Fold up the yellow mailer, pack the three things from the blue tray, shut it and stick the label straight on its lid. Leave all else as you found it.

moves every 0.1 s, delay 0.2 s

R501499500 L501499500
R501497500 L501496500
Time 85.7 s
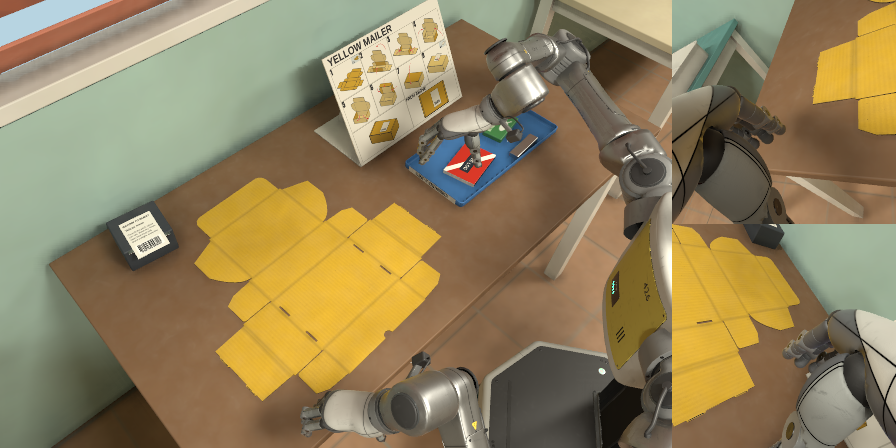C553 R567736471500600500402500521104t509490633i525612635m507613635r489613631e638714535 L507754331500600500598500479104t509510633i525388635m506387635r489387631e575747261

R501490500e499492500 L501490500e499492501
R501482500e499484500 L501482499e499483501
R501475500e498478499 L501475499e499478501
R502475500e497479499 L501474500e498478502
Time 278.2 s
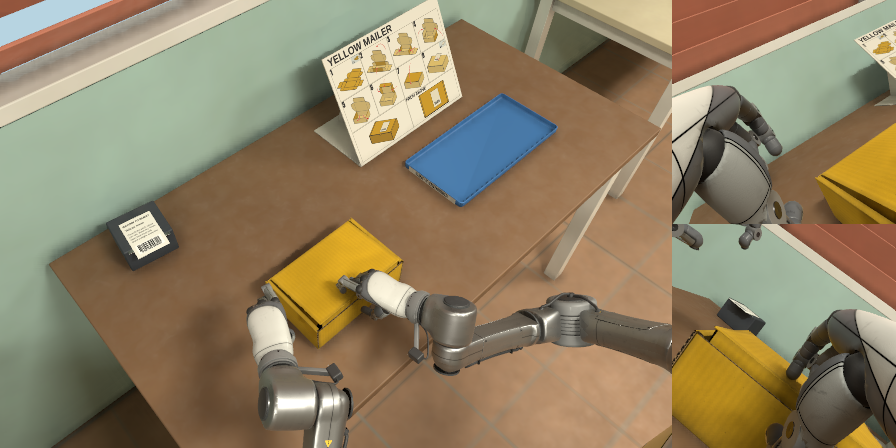C553 R512766399451581533432441543029t514519623i516582624m507547581r489544571e630779394 L475745379495580560536557426030t514482622i517418624m507453580r489456571e497767257

R503495499
R505482499
R510474503499500499500i500501500
R516472509498500498500e501485517
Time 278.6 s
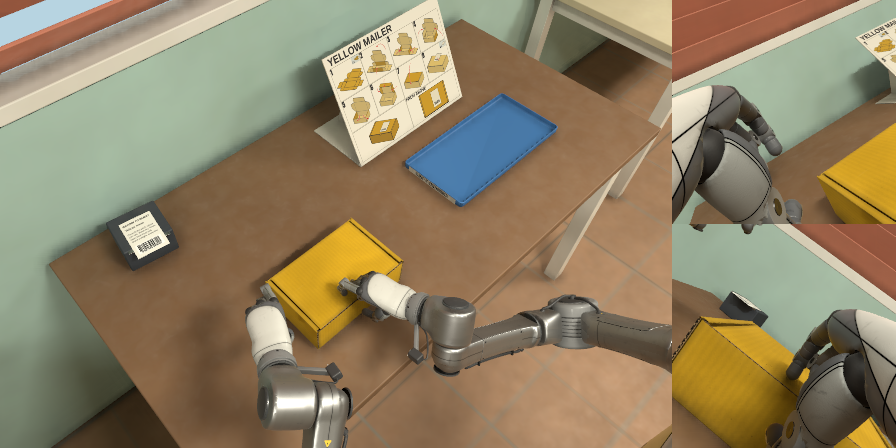C553 R512767400452582532431442544029t514519623i517581624m507547581r489544571e630778394 L475744379495580559536557426029t514481622i517418624m507453580r489456571e497766258

R521471515497500497500e506483522
R524472519496500497500i500501500e509483522
R526472520496500497500
R525474519496500496500
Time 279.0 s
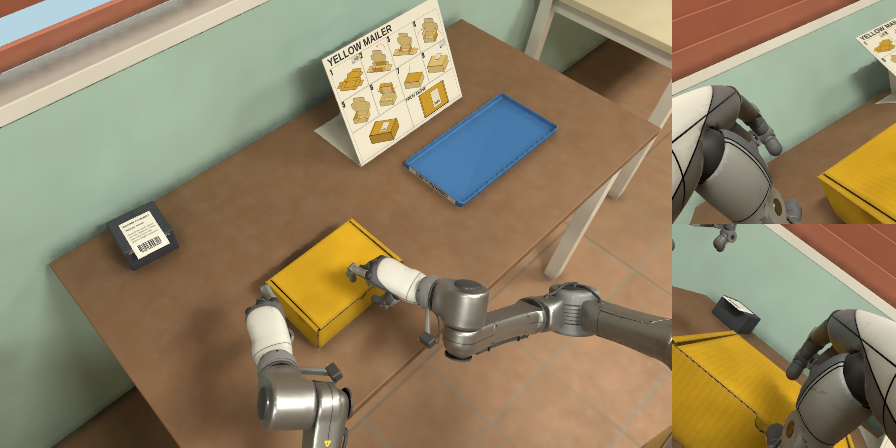C553 R519756404455584529429446545029t514519623i516582624m507547581r489544571e632772402 L475744379495580559536557426029t514481622i517418624m507453580r489456571e497767258

R516483511
R506493504
hold
hold
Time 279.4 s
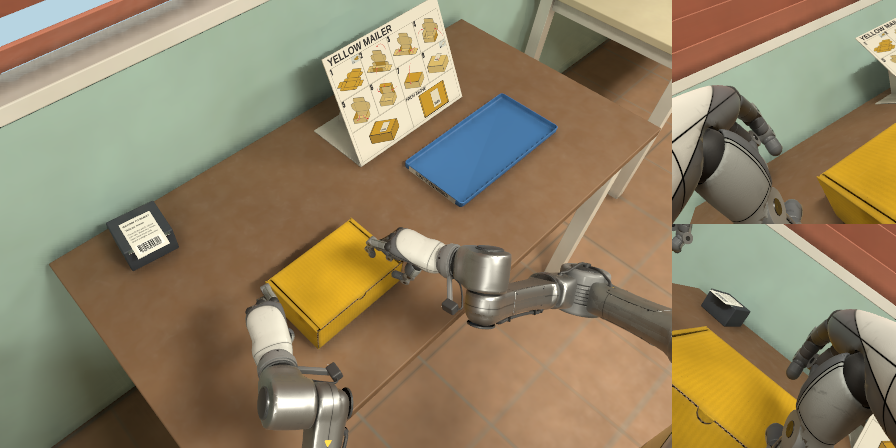C553 R527748410458587525427451547030t514519623i516582624m507547581r489544571e635768407 L475744379495580559536557426029t514481622i517418624m507453580r489456571e497767258

hold
hold
L502499500
hold
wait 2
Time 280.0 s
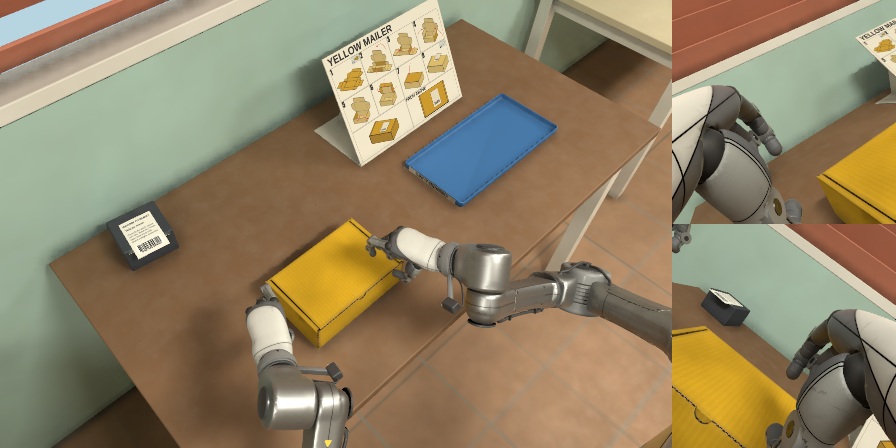C553 R527748410458587526427451548030t514519623i516582624m507547581r489544571e635768407 L475744380495580559536557426029t514481622i517418624m507453580r489456571e497767258

Lt500500501i500498501m500500501
Lt499505506i501492507m499499512r500501505
Lt497515511i503481511m498490533r499499526
Lt495524510i506475509m499460550r498471554
Lt496522505i507483505m500444542r498442554
Lm501452521r501440533
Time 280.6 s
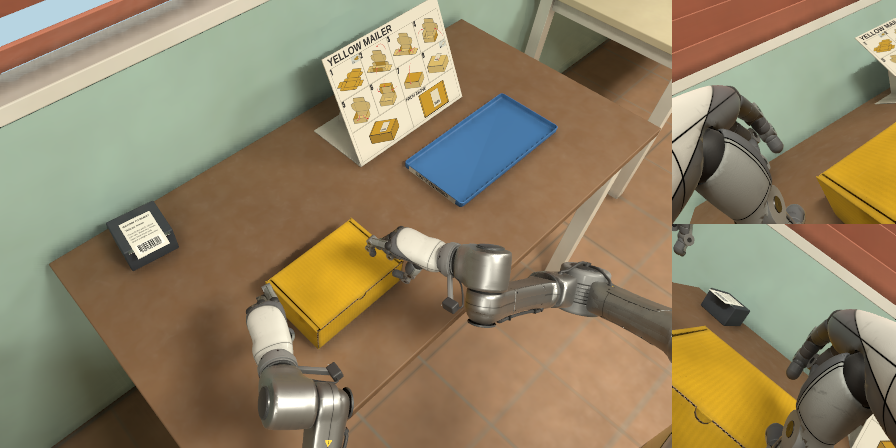C553 R527748410458587526427451548030t514519623i516582624m507547581r489544571e635768407 L475744380495580559536557426048t512491631i518403633m506450603r489458587e497767258

Li503496499m501473503r501460507
Lt500503499i501497499m501485499r501482498
Lm500491500r500489499
hold
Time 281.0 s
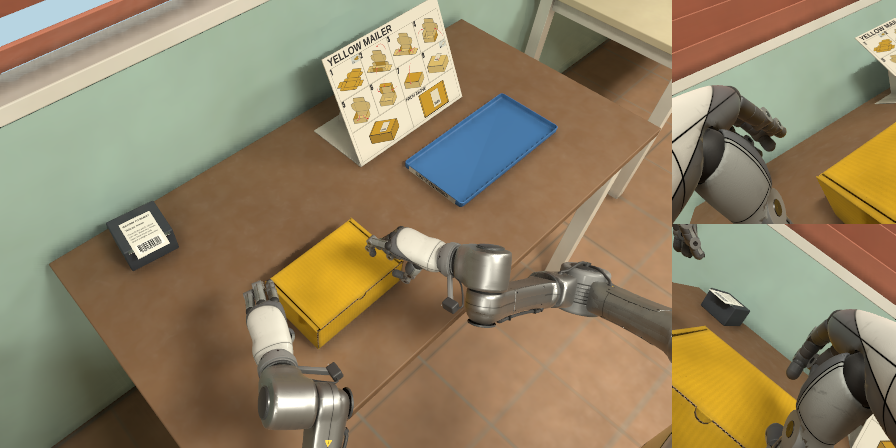C553 R527748410458587526427451548030t514519623i516582624m507547581r489544571e635768407 L475744380495580559536557426099t509508633i524391636m506395635r488396632e497767258

Rt499497503i499504505 Lt500501500
Rt498489509i499514510
Rt496478511i500524510
Rt495476507i501520506
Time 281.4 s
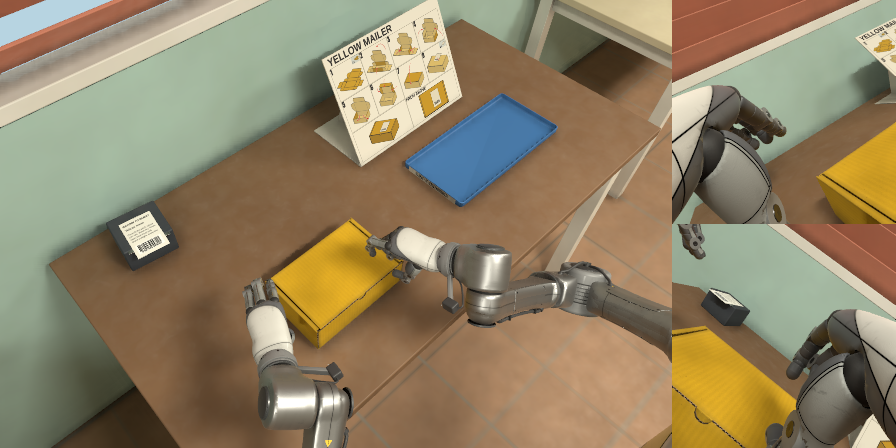C553 R527748410458587526427451548033t514517624i516585627m507547581r489544571e635768407 L475744380495580559536557426104t509510633i525390635m506387635r488387632e497767258

Ri501515501
hold
Rt499496499
hold
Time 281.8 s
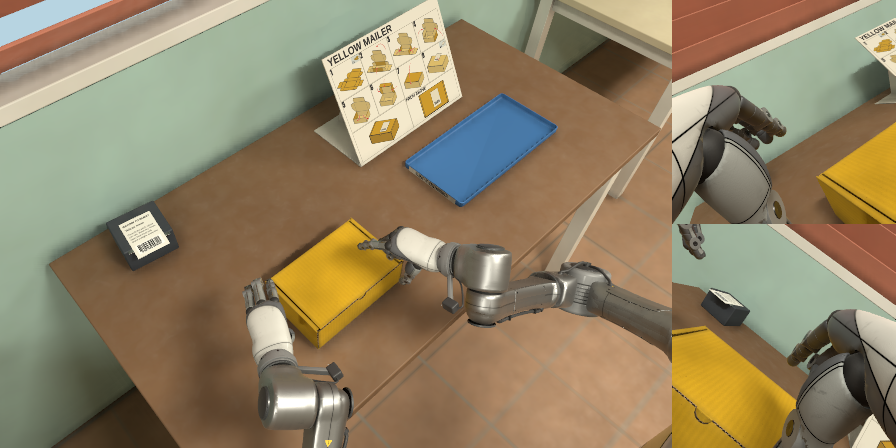C553 R527748410458587526427451548068t509494634i516609635m507547581r489544571e635768407 L475744380495580559536557426104t509510633i525390635m506387635r488387632e497767258

hold
R520497504498496494500t501504500i500494501 L494494500500499501500t501496501i500499500m500502500r500502500
R539495509497491487500t501507501i500491501 L487488501500498502500t501492501i500503500m500505500r500505500
R550494511496489484500t502510501i500489501 L484485501501497503500t502489501i500507500m500509500r500508500
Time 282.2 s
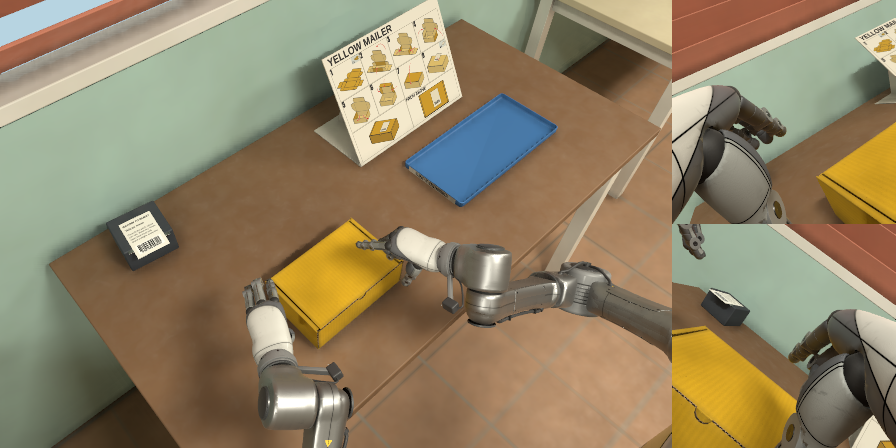C553 R530748411460589524425454547072t509491633i516611635m507547581r489544571e637767408 L474744380494580559536557426104t509510633i525389635m506387635r488387632e497766258

R552494512496488484500t502510500i500490500e542472526 L484486501501497503500t502489500i500510500m500510500r500510500
R553494512496486486500t502511500i500490500e548472523 L482486500501497502500t502490500i500510500m500511500r500511500
R555494512496485488500t502510500i500489500 L482486500501497502500t502490500i500510500m500511500r500511500
R556495512496484489500t502510500i500489500 L483487500501496503500t502490500i500510500m500511500r500511500
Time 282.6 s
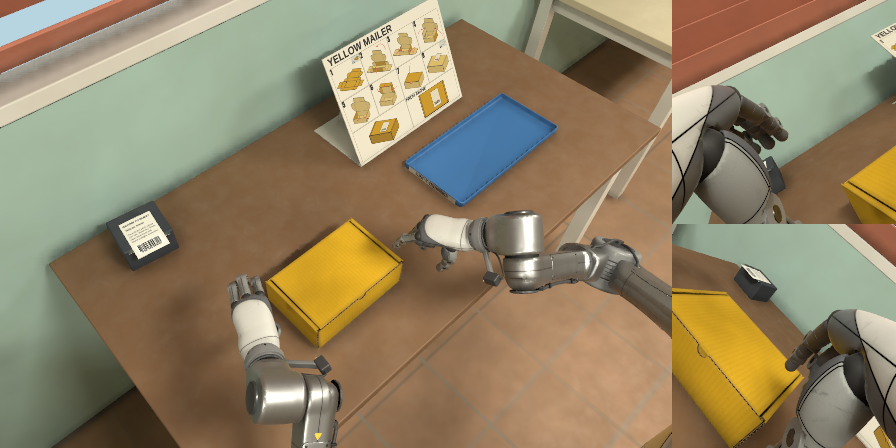C553 R551746415477596514410473534052t511504634i516597635m507547581r489544571e655756418 L466738380489579560537559428080t511496634i524400636m506399635r488398632e494762260

R556494512496484491500t502511500i500489500 L483485500501496503500t502489500i500510500m501511500r500511500
R557494512496483494500t502510500i500489500 L483486500501497503500t502490500i500511500m501511500r500511500
R557495512496482496500t502510500i500494500e558483494 L482486500501497503500t502490500i500511500m500511500r500511500
R557495511496482498500t501508500i500495500e555487489 L482486500501497503500t501491500i500511500m500511500r500511500
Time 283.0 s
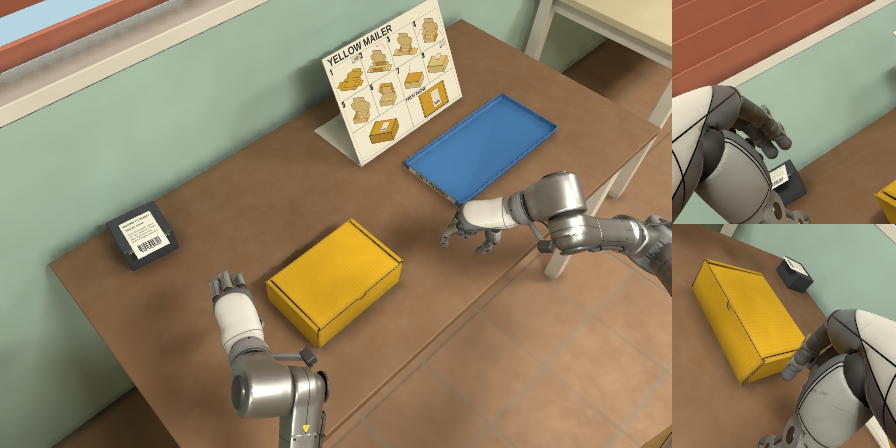C553 R574744420486599506402485513033t513516634i516583635m507547581r489544571e679747421 L458733380483578560538561431055t513484634i524413636m507413635r488412632e492759261

R557495511497482499500t499499500i500496500m500500499e550489486 L483487500501496502500t501491500i500511500m500511500r500511500
R557495511498481500500t500512497i502482496m500500497r500500498e545491484 L482487500501496502500t501493500i500506500m500505500r500506500
R553495511498482501500t500499500i500498500m500500499r500499500e536494484 L484487500501497502500t500498500i500505500m500505500r500504500
R534496507498489501500t500502500m500500501 L490492500i500502500m500501500
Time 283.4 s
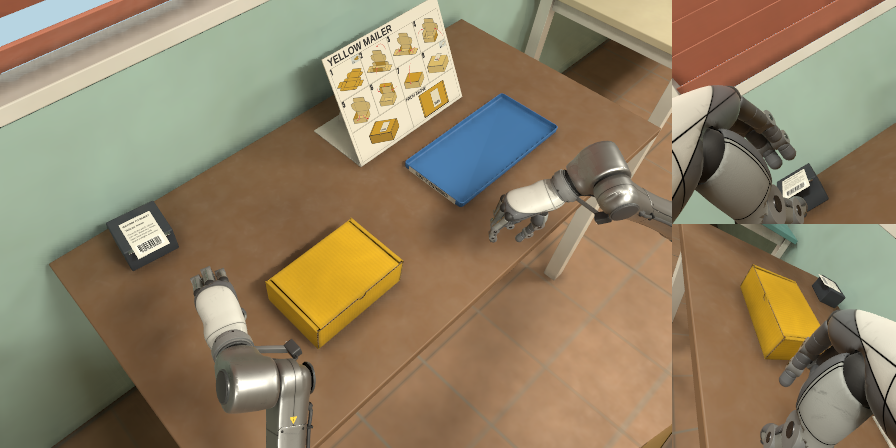C553 R598743425486599500402486487023t514522634i517575635m507547580r489544571e701743415 L450727381478577560539563434031t515473634i524426636m507426635r489425632e490755264

R513498502499495499500t500507500i500496500m500500501r500500499 L496496499t500495499i500506499m500503500
Rt500501501i499503501m500500501r500501500 Lt500499500i500501500m500501500
R500499499500500499500i499502500 Lt500498500i500501500
Rr500500501 Li500498500
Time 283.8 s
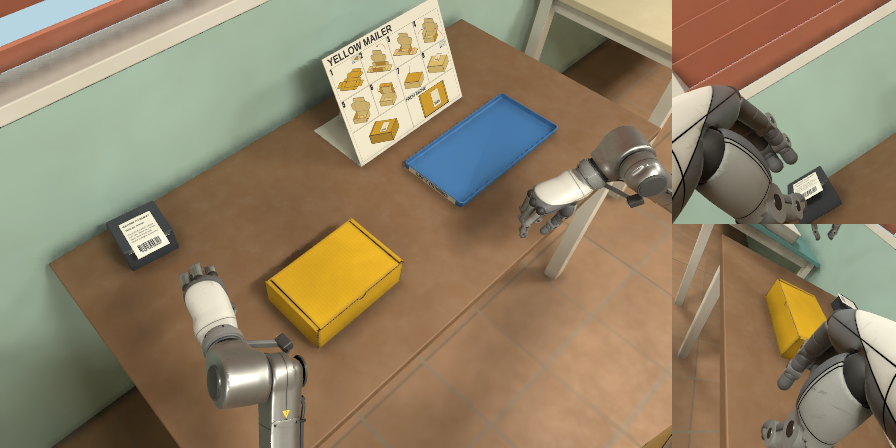C553 R606742427486599497404485477015t515528633i517571635m507547580r489543570e707742412 L448725381476576560540564434026t515471634i524430635m507428635r489427632e489753265

L502499499500500501500
Rt500499500i500501500 L501499499
hold
hold
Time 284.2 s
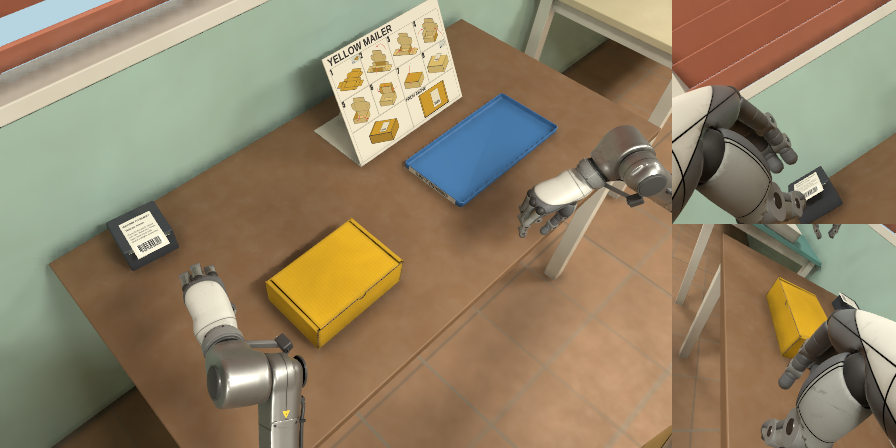C553 R606742427486599497404486477020t514526634i516576635m507547580r489544571e707742412 L448725381476576560539564434026t515471634i524429635m507428635r489427632e489753265

R500499498 L499499498
R500499497
hold
hold
R500499499
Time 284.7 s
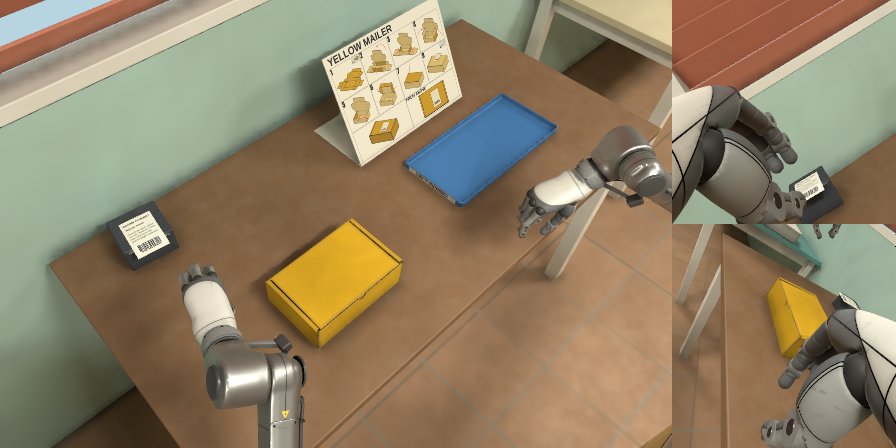C553 R606742426486599497404486477020t514525634i516576635m507547580r489544571e707742412 L447725381476576560539564434026t515471634i524428635m507428635r489427632e489753264

hold
B503500500
B512501499
B525502498
B536502497
L497503501 B545502497
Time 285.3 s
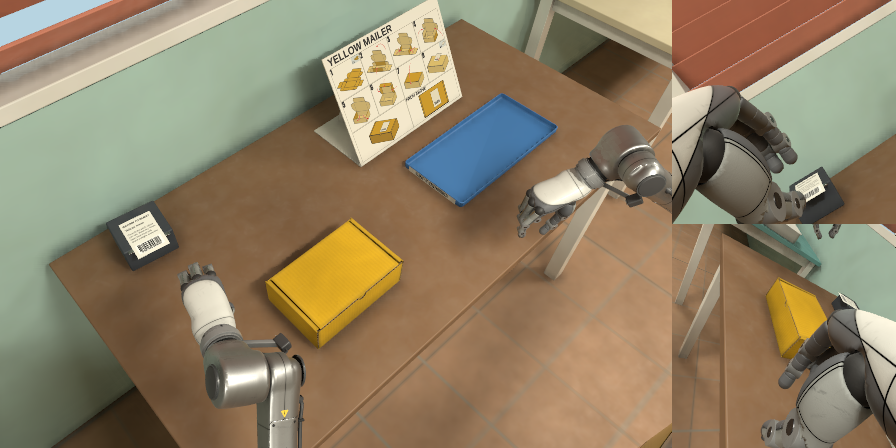C553 R605742428486599497404486478020t514525634i516576635m507547580r489544571e703742416 L446724383476576560539565434026t515471634i524428635m507428635r489427632e485753268

B550503496
L501498498 B549503496
B544503497
B537502498
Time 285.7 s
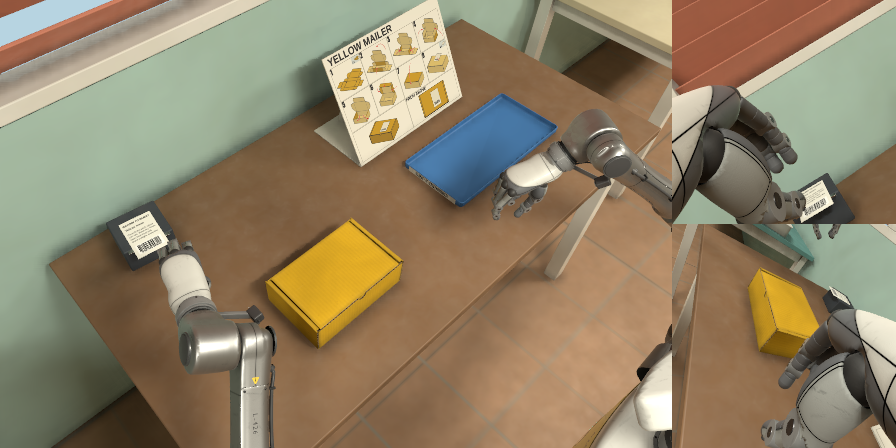C553 R591742443486599497403486479020t514525634i516576635m507547580r489544571e690742429 L432726399477576560538564434026t515471634i524428635m507428635r489427632e471753283

B526502498
B513501499
hold
hold
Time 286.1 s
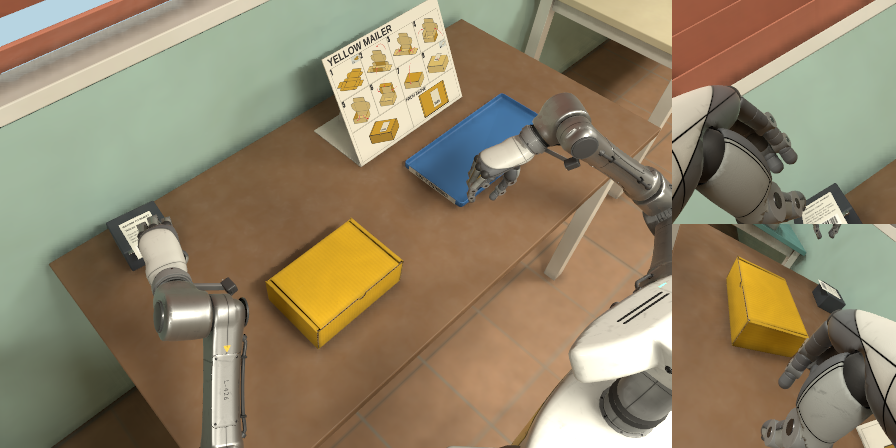C553 R582743452486599497403486479020t514525634i516576635m507547580r489544571e683742436 L423726410477576560538564433026t515471634i524428635m507428635r489427632e463753292

hold
hold
hold
hold
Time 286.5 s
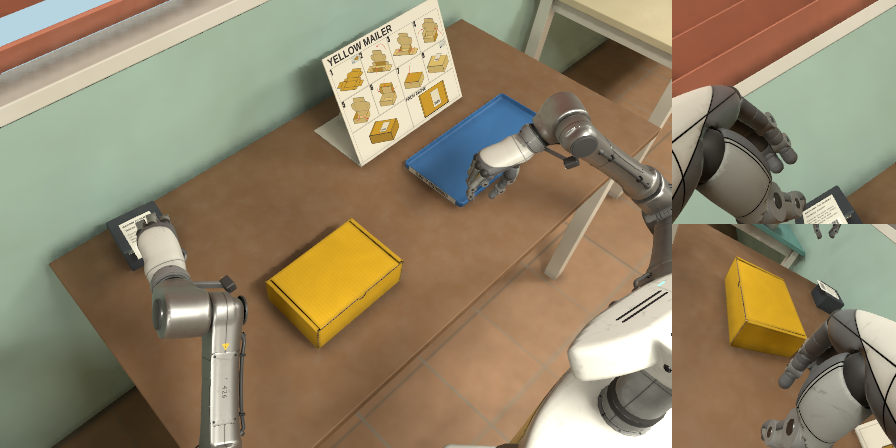C553 R583742452486599497403486479020t514525634i516576635m507547580r489544571e683742436 L423725409477576560538564433026t515471634i524428635m507428635r489427632e463753292

hold
hold
hold
hold
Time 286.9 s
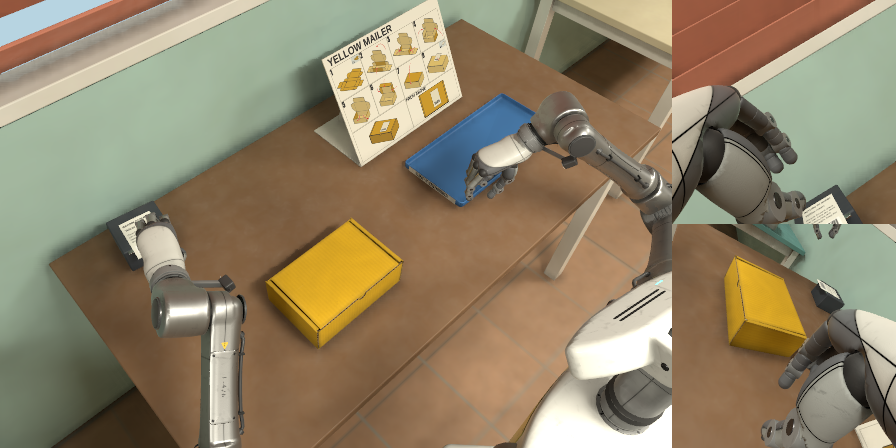C553 R583742452486599497403486479020t514525634i516576635m507547580r489544571e683742436 L423725409477576560538564433026t515471634i524428635m507428635r489427632e463753292

Le495492494
Le489482486
Le487476482
Le487473483
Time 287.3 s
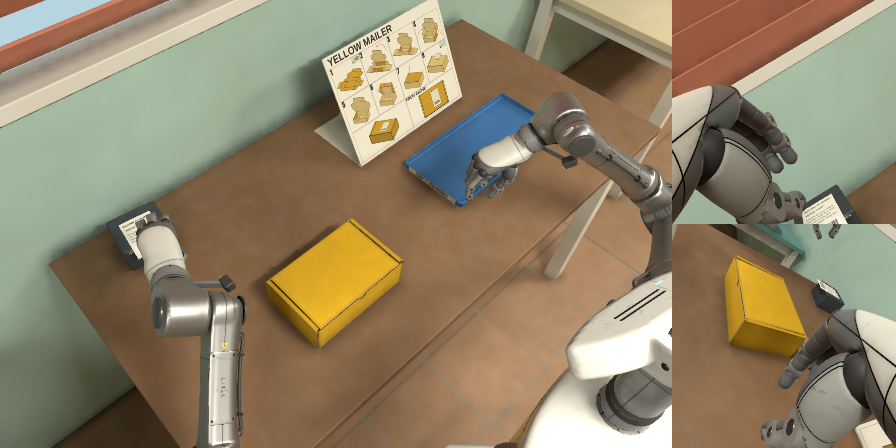C553 R583742452486599497403486479020t514525634i516576635m507547580r489544571e683742436 L423725409477576560538564433026t515471634i524428635m507428635r489427632e461750289

hold
hold
hold
hold
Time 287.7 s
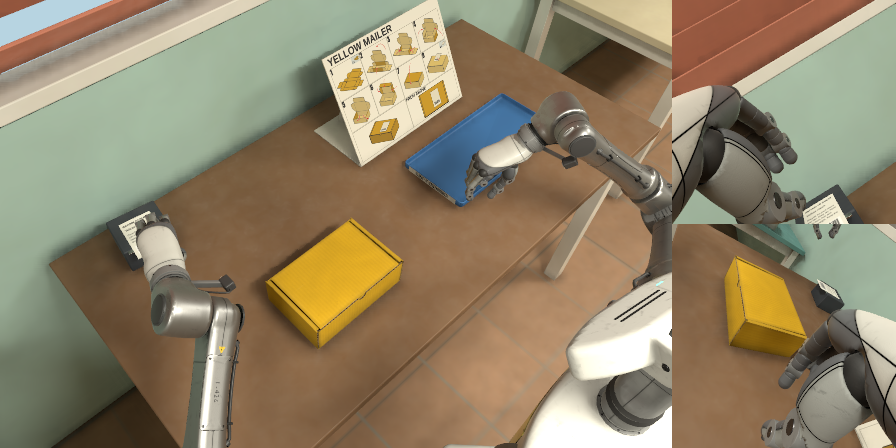C553 R583742452486599497403486479020t514525634i516576635m507547580r489544571e683742436 L423725409477576560538564433026t515471634i524428635m507428635r489427632e457743284

L489507512501498502500
L476514526502496503500e506508531
L470517535502494504500e508508541
L471517535502493505500e511509543
L478526527502494505500e517520538
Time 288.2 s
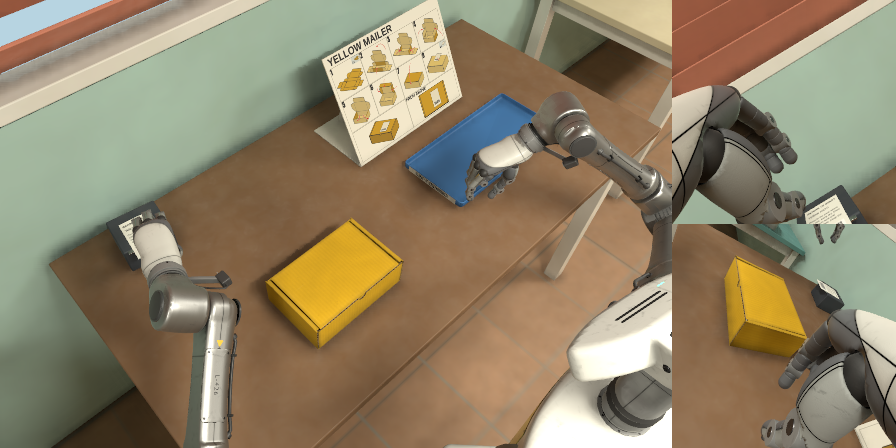C553 R583742452486599497403486479020t514525634i516576635m507547580r489544571e683742436 L418728414474575561539566435026t515471634i524428635m507428635r489427632e458745290

L485538518502494505500e523530530
L491544510502494504500
L495544506502495504500
L497540504
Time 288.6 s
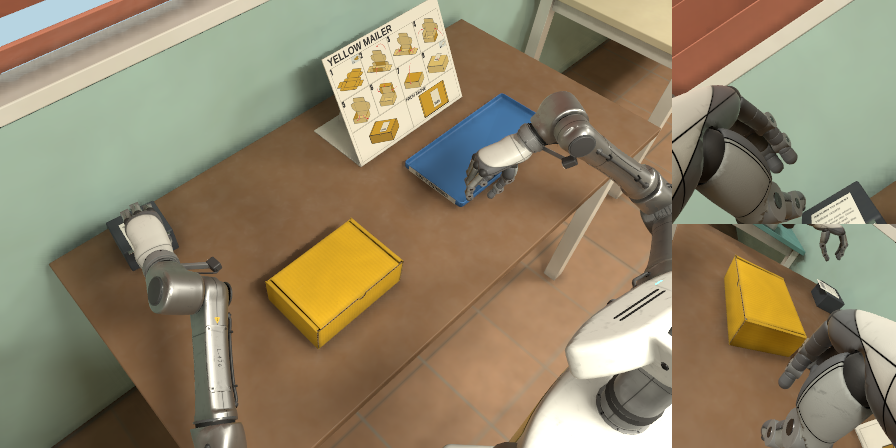C553 R583742452486599497403486479020t514525634i516576635m507547580r489544571e683742436 L408739426464572560540569440026t515470634i524428635m507428635r489427632e464752304

L498537503501498502500
L498533502
L499529502
L499518501
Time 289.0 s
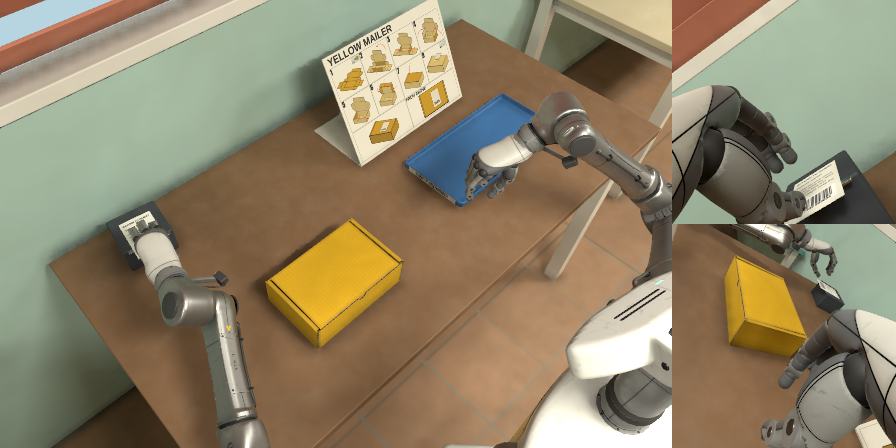C553 R583742452486599497403486479020t514525634i516576635m507547580r489544571e683742436 L405756429459570559540572443026t515470634i524428635m507428635r489427632e473763309

hold
hold
L500499498
L500499499
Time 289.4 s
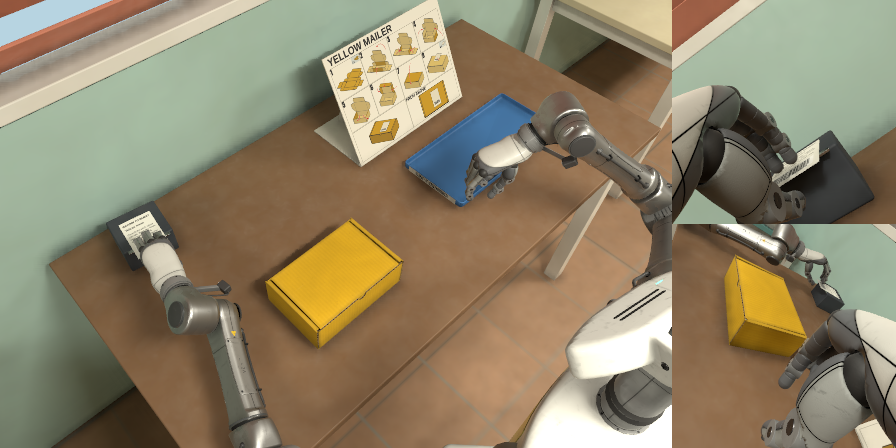C553 R583742452486599497403486479020t514525634i516576635m507547580r489544571e683742436 L405764430458569559540572443026t515470634i524428635m507428635r489427632e477767311

L497500503
L494500507
L493501509
L494501508
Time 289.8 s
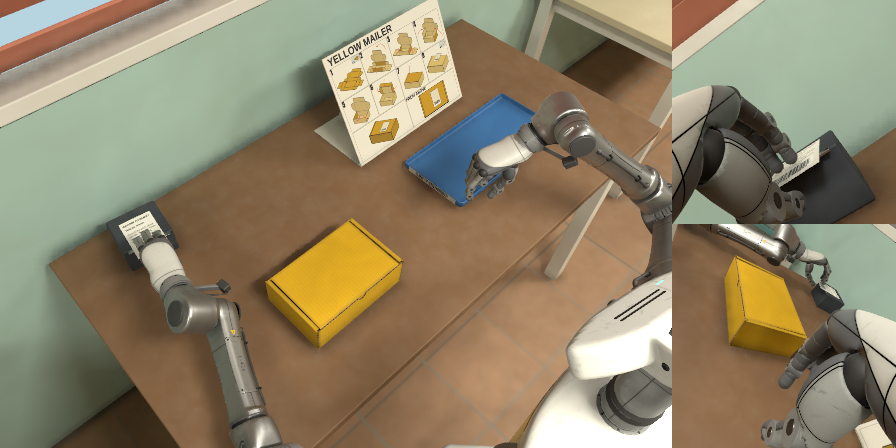C553 R583742452486599497403486479020t514525634i516576635m507547580r489544571e683742436 L404765431458569559540572443026t515470634i524428635m507428635r489427632e478766313

L496500505
hold
hold
L500498498
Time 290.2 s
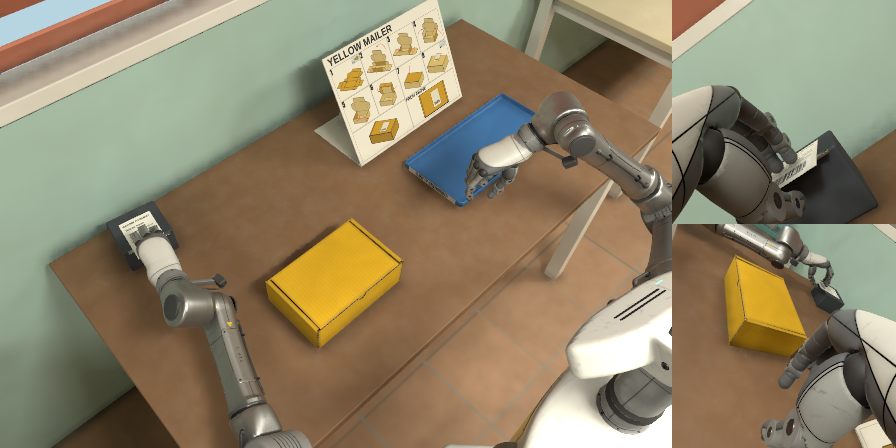C553 R583742452486599497403486479020t514525634i516576635m507547580r489544571e683742436 L402765434459569559540572443026t515470634i524428635m507428635r489427632e478764317

Lt500499500i500501500m500502500r500503500
Lt501496500i500504500m500505500r500506500
Lm500505500
L500499499500500499500t501496500i500505500m500505500r500506500
Lt501497500i500505500m500505500r500506500
Lt500497500i500505500m500505500r500506500
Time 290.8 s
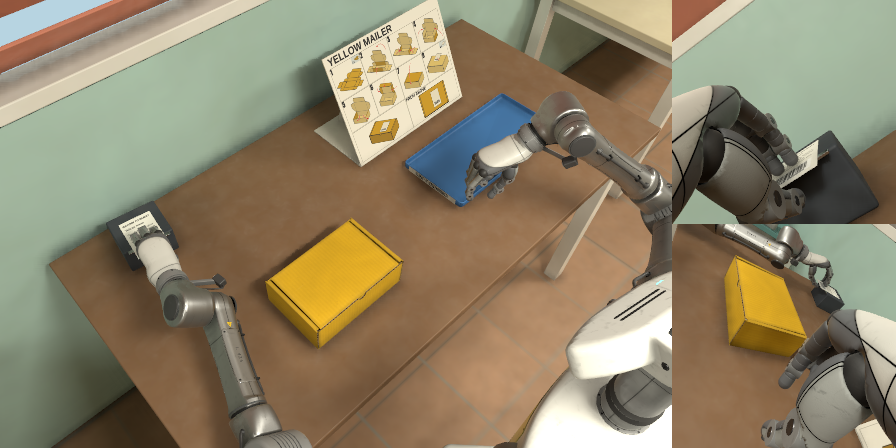C553 R583742452486599497403486479020t514525634i516576635m507547580r489544571e683742436 L402765434459569559540572443018t516467634i524432635m507433635r489432632e478764317

Lt500497500i500505500m500505500r500506499
Lt501497500i500505500m500503500r500506499
Lt501497500i500505500m500500499r500506500
Lt501496500i500505500m500500499
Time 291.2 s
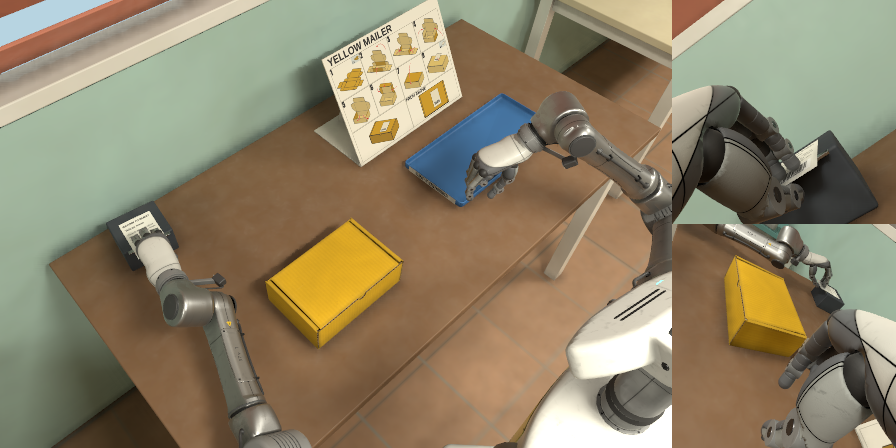C553 R583742452486599497403486479020t514525634i516576635m507547580r489544571e683742436 L402765434459570559540572443010t516464634i525438635m507437636r489440631e478764317

Lt500498499i500502499m500503499
Lt501493498i499504498m500504499r500502499
L500500498t501492497r500503499
L501497496t501491498i499504499m500504499
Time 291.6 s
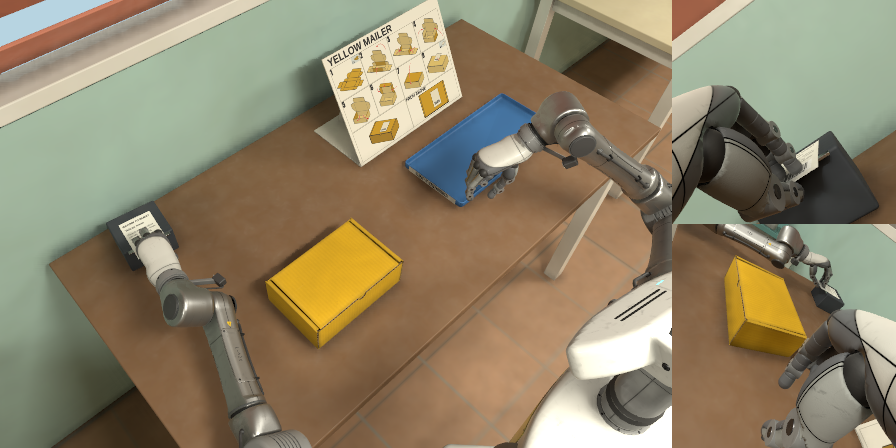C553 R583742452486599497403486479020t514525634i516576635m507547580r489544571e683742436 L402765434459570559540572443007t516463634i525441636m507439635r489443632e478764317

L503494494t501491498r500503499
L505489492t500492498i499506498m499505499r500504498
L507485490500500500500t500493498i499508497m499506498r500506497
L508479487t500492497i499509497
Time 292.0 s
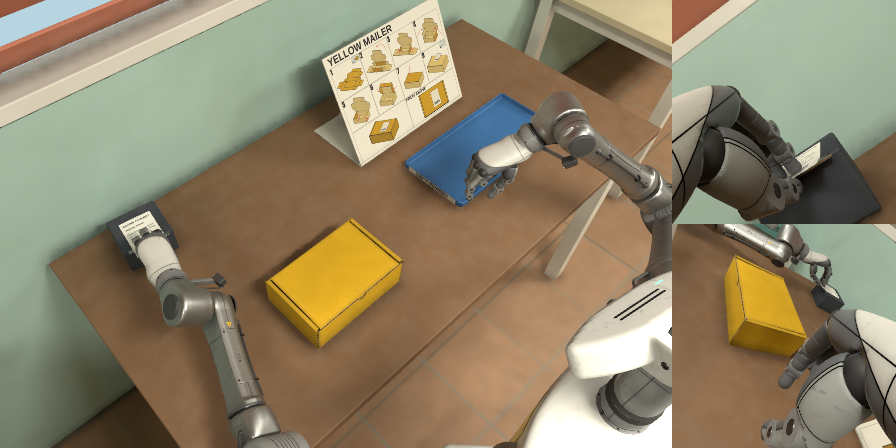C553 R583742452486599497403486479020t514525634i516576635m507547580r489544571e683742436 L402764433459570559540572443001t517458633i524441636m507440635r488443632e477764315

L507475488t500491497r500502499
L505470492t500490496r500499501
L504466494t500489496i499507497m500503499e485483492
L503463495t500488495
